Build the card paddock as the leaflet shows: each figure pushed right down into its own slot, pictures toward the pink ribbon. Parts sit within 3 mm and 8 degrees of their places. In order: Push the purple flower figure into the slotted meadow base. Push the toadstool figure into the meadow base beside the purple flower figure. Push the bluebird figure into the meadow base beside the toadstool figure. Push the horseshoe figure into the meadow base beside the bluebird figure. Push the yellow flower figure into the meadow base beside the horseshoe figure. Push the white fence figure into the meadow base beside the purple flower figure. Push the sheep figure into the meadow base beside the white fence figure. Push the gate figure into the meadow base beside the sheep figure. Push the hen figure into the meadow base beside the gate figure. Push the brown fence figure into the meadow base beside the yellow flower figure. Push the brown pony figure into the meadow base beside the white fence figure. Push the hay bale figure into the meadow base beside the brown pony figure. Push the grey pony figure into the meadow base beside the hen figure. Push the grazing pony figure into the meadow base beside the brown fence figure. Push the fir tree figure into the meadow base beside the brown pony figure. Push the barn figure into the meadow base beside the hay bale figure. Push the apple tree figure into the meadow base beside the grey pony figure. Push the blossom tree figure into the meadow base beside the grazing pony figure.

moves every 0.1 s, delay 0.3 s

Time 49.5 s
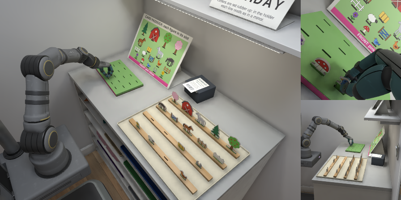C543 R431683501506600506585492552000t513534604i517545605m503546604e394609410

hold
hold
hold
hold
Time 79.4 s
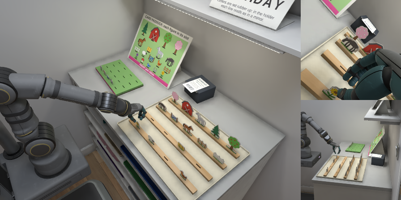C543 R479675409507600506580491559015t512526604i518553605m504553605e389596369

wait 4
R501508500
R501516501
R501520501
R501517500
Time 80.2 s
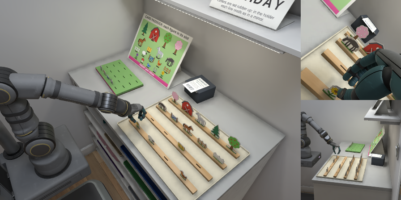C543 R479675409507600505580491559015t512526604i518553605m504553605e390596369

R500511500
hold
hold
hold
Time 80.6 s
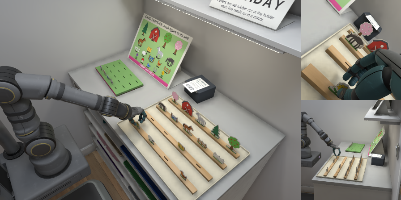C543 R479681409507600505580491559015t512526604i518553605m504553605e393596370

R501500500t500503500i500498500m500498500
Rt500505500i500495500m500496500
hold
Rt500505500i500495500m500496500
Rt500505500i500495500m500496500
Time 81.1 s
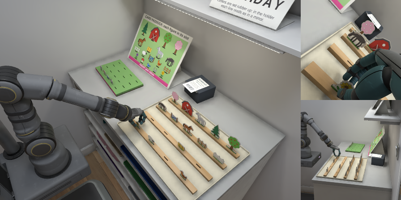C543 R479682409507600505580491559014t512526604i518553605m504553605e393596370

Ri500495500m500496500
Rt500505500i500495500m500496500
Rt500500499i500499499m500495500
Rt501506498i499496498m500500499
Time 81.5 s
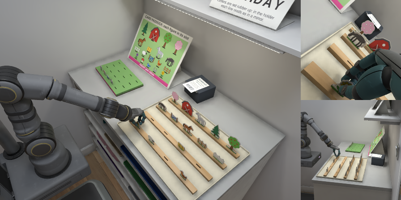C543 R479682409507600505580491559002t512532605i518546606m504547605e393596370

Rt501511495i499492496m500499498
Rt502517494i499492496m500498498
Ri499493497
hold
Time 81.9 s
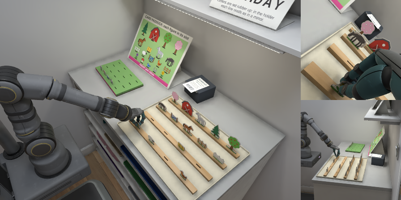C543 R479682409507600505580491559000t512531605i518543606m504545605e393596370

R501497500t502515494i500493496
R501494500i500493496
R501488500
R500483500
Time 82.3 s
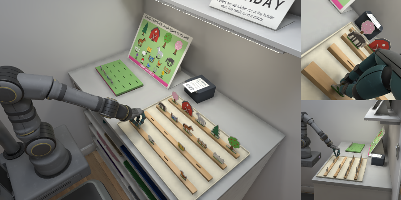C543 R479682409507600505580491559000t512533605i517543605m504545604e393596370

R500482499
R500485499
R501491500i499495497
hold
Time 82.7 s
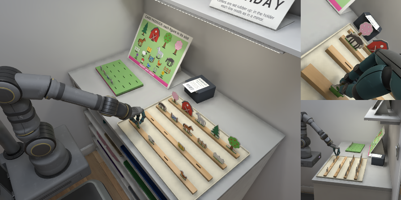C543 R479679409507600505580491559000t512532605i518542605m504545604e392596370

hold
hold
R503496506
R506491514500501500500
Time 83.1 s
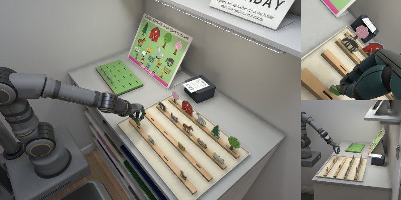C543 R479675409507600505580491559000t511532605i518542605m504546605e390596369

R511488528500503499500
R516488540499504499500
R520489552499505499500
R523490559499506499500
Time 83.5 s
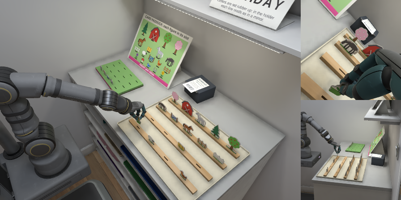C543 R480673412507600505580491559000t511532604i518542605m504546605e390596370

R523491565500506499500
R520493567500507499500
R512497568500506499500
R503502568500507498500t504515494m500496498
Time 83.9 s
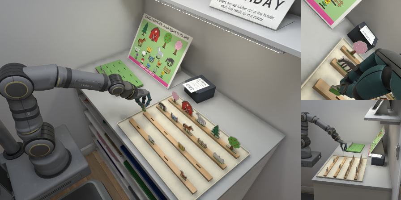C543 R487670429508600503584492554000t511532604i518542605m504546605e397596375

R488506565500506498500
R473508560499507498500
R458508551499506499500
R448508543499507499500
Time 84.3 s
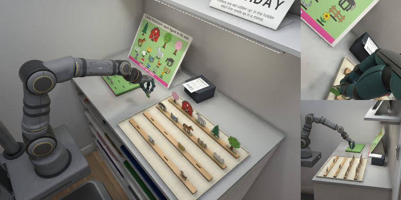C543 R490669452509600502587491548000t511532604i518542605m503545605e408599384

R442508534500506499500
R438508528500506499500
R438508524499506499500
R441507522499506499500
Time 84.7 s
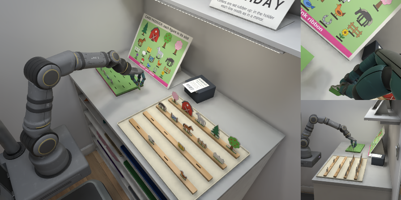C543 R475672469510599500591491541000t512532604i518542605m503545605e408602393

R450508518499505499500
R460508514499504500500
R474508509500503500500
R486508505
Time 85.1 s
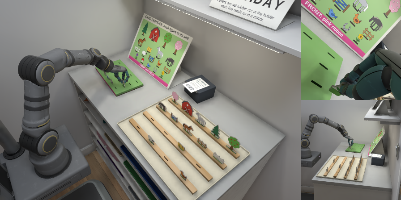C543 R454675477512599498593489535000t512532604i518542605m503545605e402602396

R495506502500501500500
hold
hold
hold
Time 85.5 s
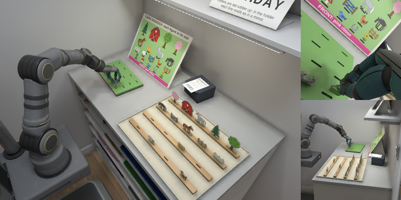C543 R445677480513599498594489532000t512532604i518542605m503545605e400603399

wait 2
R501501499
R501503499500499501500
R501505499501498501500
R501507499
R500507499
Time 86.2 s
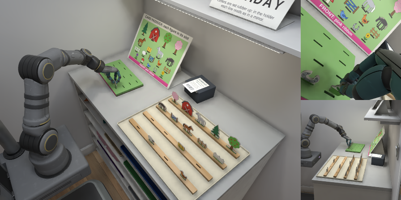C543 R445678480512599497594489532000t512533604i518542605m503545605e400603400

R500508499500499500500
R501499500t505515495i500495497
hold
hold
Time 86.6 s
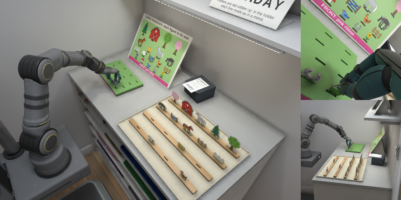C543 R445680480512599499594489533000t512533604i518542605m503545604e400603399

Ri499496497m500495497
hold
hold
R500499500499497506500i499495497m501496498
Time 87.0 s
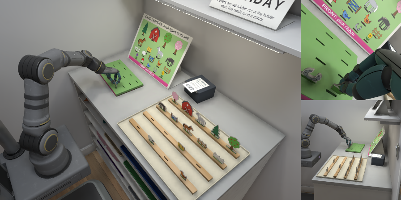C543 R445679480512599498593490534000t513534604i518541605m503545604e400603399

R500498500498495511500
R500497500499495511500
hold
hold
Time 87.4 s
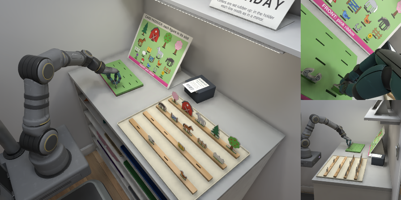C543 R445679480511599498593491535000t513533605i517542605m503545604e400603399

R501499500500500501500
hold
Rt502515494i500494497m500497499
hold
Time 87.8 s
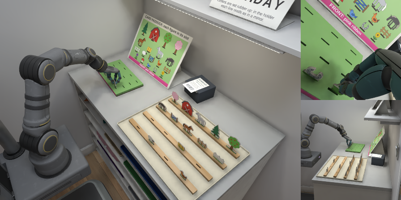C543 R445679480501600497592500539000t513533605i517542605m504545604e402603398

hold
R501502499502497502500
R501504499504494503500
R501506498504494503500
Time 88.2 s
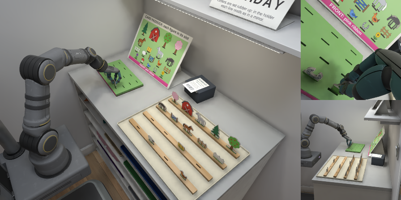C543 R445679480501600497592500539000t512533605i518542605m503545605e402603398

R501506499503496502500
R501507499
R501508499
R500508499
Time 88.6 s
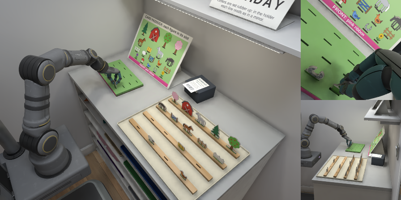C543 R445680480498600500590501543000t512533605i518542605m503545605e402602397

R500506500
R501504500
hold
hold
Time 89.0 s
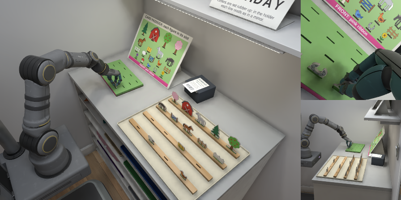C543 R445683480498600501590502544000t512533605i518542605m503545605e402602397

R501500499t503514495i500498499
Rt501506498m500498499
Rt500499500i500501500m500501500
Rt500499500
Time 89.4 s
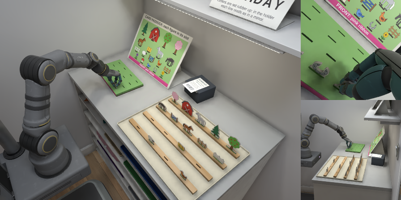C543 R445683480498600501590502544000t512533605i518542605m503545604e403602398

Rt500499500i500502501m500502500
Rt500499500i500503501m500503500
Rt500497500i500505501m500504500
Rt501493499i500513500m500507500
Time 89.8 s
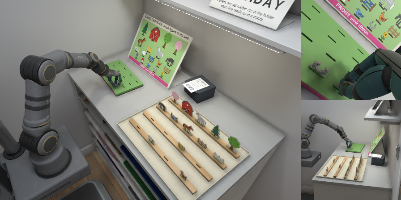C543 R445683480498600501590502544001t512530605i518542606m503546604e403602397

Rt501496499i500510499m500505500
Ri500507499m500502501
Ri500502499m500500501
R500496500
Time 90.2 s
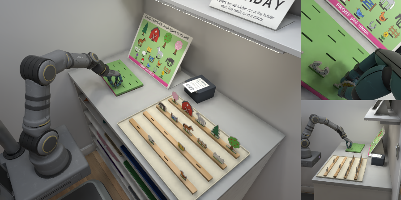C543 R445684480498600501590502544009t512527605i518547607m503550604e403602397

R500492500i500499500
R501485500
R501479499
R506475495
